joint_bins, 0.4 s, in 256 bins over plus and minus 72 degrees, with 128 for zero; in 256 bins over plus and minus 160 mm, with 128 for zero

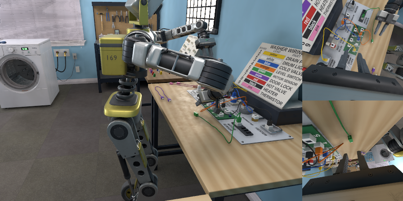R joints 81 35 -110 100 129 -41 104, 355 5 88, -29 68 -67, -92 -38 0, 28. L joints 70 72 -55 111 105 -79 -30, 432 254 268, 21 -48 -85, -92 -39 -1, 28. Torso joints 455. Base. Camera 133 -990 515, -3 92 -39, 100 3 0

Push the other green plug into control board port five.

123 126 128 123 129 129 123 65 120 148 131 123 144 134 109 65 128 128 128 128
